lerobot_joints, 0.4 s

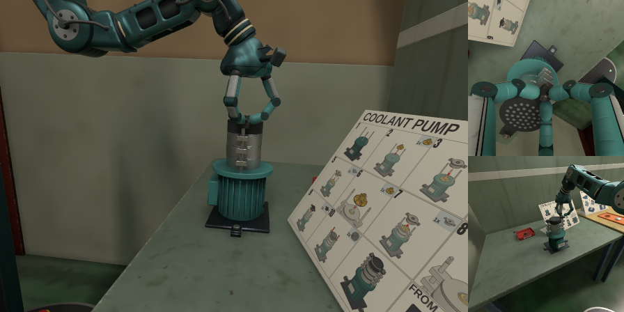R joints 6 27 85 7 -72 170, 592 -44 227, 1 -1 -100, -100 -7 -1, 16, tips 0 -19 136, 12 7 136, -14 8 137. Torso joints 806. Base. Camera 580 -582 287, -1 97 -23, 100 2 5
{"j1.pos": 6.2, "j2.pos": 27.1, "j3.pos": 84.9, "j4.pos": 6.7, "j5.pos": -72.0, "j6.pos": 169.8, "grip.pos": 11, "thumb_x.pos": 0.0, "thumb_y.pos": -18.8, "thumb_z.pos": 136.2, "index_x.pos": 11.7, "index_y.pos": 6.8, "index_z.pos": 135.6, "middle_x.pos": -14.1, "middle_y.pos": 8.1, "middle_z.pos": 136.7, "t1.pos": 805.6, "forward.pos": 0.0, "left.pos": 0.0, "turn_left.pos": 0.0}

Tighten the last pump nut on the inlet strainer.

{"j1.pos": 6.1, "j2.pos": 26.8, "j3.pos": 85.2, "j4.pos": 6.6, "j5.pos": -72.2, "j6.pos": 169.8, "grip.pos": 12, "thumb_x.pos": 0.0, "thumb_y.pos": -18.6, "thumb_z.pos": 136.1, "index_x.pos": 13.1, "index_y.pos": 7.8, "index_z.pos": 135.6, "middle_x.pos": -15.7, "middle_y.pos": 9.5, "middle_z.pos": 136.6, "t1.pos": 805.6, "forward.pos": 0.0, "left.pos": 0.0, "turn_left.pos": 0.0}
